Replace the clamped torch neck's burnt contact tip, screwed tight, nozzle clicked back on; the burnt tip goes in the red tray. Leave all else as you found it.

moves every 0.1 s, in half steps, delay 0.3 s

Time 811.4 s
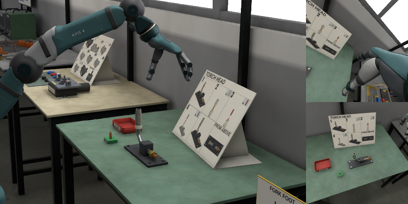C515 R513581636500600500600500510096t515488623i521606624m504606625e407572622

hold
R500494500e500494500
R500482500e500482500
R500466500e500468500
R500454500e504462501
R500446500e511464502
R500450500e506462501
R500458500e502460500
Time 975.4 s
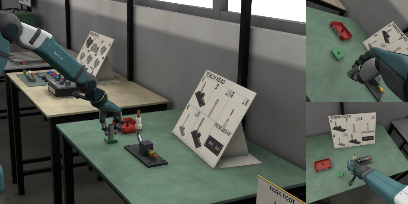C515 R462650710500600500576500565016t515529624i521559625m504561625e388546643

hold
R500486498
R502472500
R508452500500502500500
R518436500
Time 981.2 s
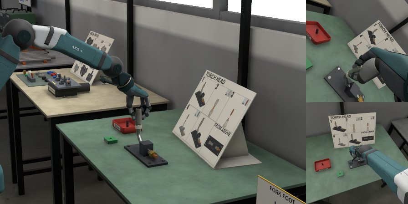C515 R488636710503600499581498558014t516529624i521556624m503560625e398551644

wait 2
R500496498
R500502498
R500506498
R500508498
hold
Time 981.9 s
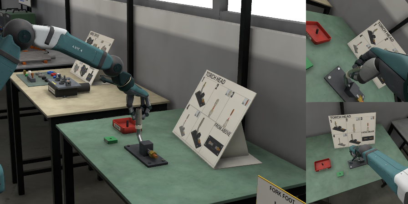C515 R488636710502600499581499558014t516529624i521557624m503561625e397551644

hold
R502504498
R502500498
hold
R500500500
hold
Rt499523492m502488495
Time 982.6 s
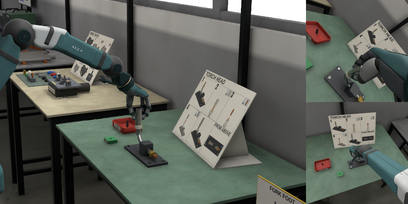C515 R488636710503600500581498558014t515529624i521557624m503561625e398551644

Rt499518494i499490496m501491496
Rt500506499i500497499m500497499
Rt500499500i500501500m499501500
R500500498t500497500i500503500m500503500
Rt500496500i500505500m500505500
Rt500492500i500512501m500511500
Rt500495500i500514501
Ri500509501m501505500
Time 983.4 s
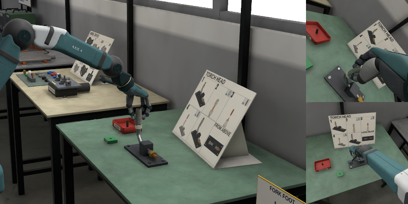C515 R488636710502600499581498558020t515527624i521560624m503563625e397551644

Ri500503500
hold
R500498500
R500486500
R500470500
R500446500
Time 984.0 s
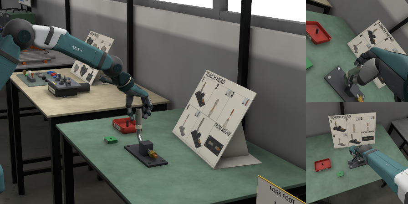C515 R488636710502600499581498558037t515521624i521573625m504573625e397551644

R500426498
R493412493
R481406487
R469416478
R464432473
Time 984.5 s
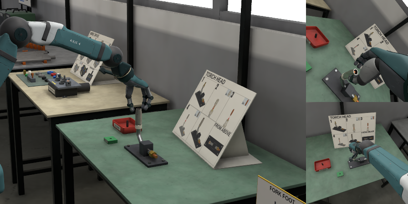C515 R488625710503600500581498558037t515521624i521573625m504572625e395549643

R464450475
R469466478
R476476484
R483484487
hold
